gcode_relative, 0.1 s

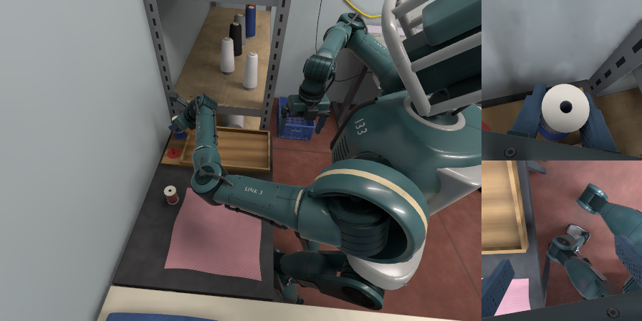R 280 -77 175, -1 0 -100, -73 -69 1, 110. L 701 85 67, 71 11 -70, 14 -99 0, 34. Base. Camera 107 496 686, 36 -53 -77, -79 -61 4

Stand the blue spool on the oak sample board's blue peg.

T2 G91 G1 X-0.1 Y0.0 Z-4.0 A0.0 B0.0 C0.0 S0.0
